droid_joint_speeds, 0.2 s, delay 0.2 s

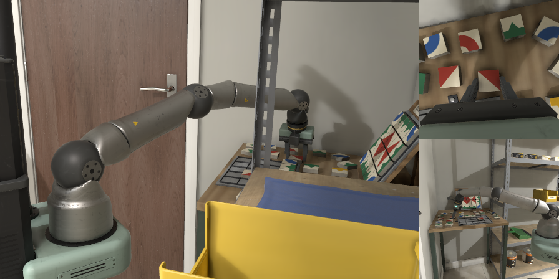R joints -14 69 -48 39 60 70 130, 821 44 15, 29 19 -94, 53 -85 0, 48. Torso joints 405. Base. Camera -231 -885 443, 56 78 -27, 82 -58 3

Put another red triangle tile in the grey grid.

[0.02, -0.06, -0.02, -0.08, -0.04, 0.11, 0.06, 0.66, 0.000, 0.000, 0.000, 0.00]
